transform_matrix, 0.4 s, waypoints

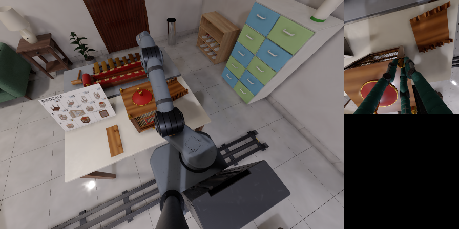R 700 1 283, 0 1 -100, 50 -87 -1, 23. Base. Camera 1 141 962, 45 -20 -87, -41 -91 0
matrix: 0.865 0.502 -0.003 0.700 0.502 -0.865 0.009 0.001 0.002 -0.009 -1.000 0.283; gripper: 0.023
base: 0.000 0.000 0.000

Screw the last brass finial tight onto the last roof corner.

matrix: 0.864 0.504 -0.002 0.701 0.504 -0.864 0.010 0.001 0.003 -0.010 -1.000 0.284; gripper: 0.040
